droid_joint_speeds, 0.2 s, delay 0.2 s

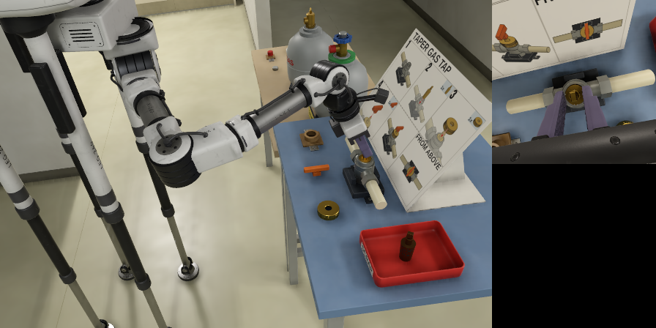R joints 66 83 -81 106 75 -79 -153, 805 -104 119, 41 8 -91, 20 -98 1, 24. Torso joints 635. Base. Camera 683 -939 784, -16 75 -64, 99 12 -10

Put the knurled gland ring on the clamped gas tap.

[0.24, 0.19, 0.05, -0.05, 0.42, -0.36, 0.02, 0.52, -0.018, 0.000, 0.000, 0.00]
